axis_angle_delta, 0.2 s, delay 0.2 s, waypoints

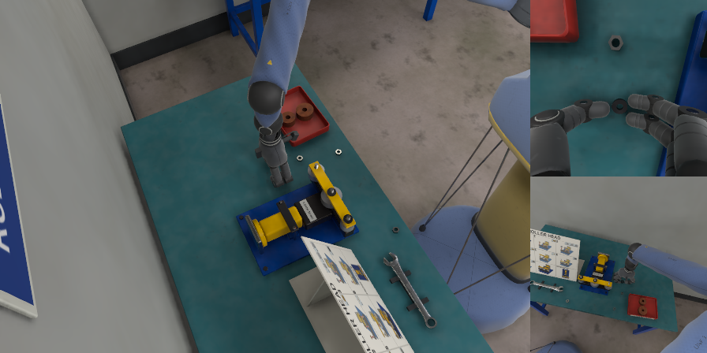R 724 -336 5, 0 0 -100, -7 100 0, 25, tips 0 -25 158, 15 23 160, -15 22 160. Base. Camera 909 352 1182, -11 -50 -86, -93 35 -8

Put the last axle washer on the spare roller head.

position: 0.0 0.0 -0.1; rotation: 0.08 0.02 1.00 0.9; gripper: 2.1; thumb: 0.0 0.3 -0.1; index: 0.0 -0.3 -0.1; middle: 0.0 -0.2 0.0
base: 0.0 0.0 -0.1
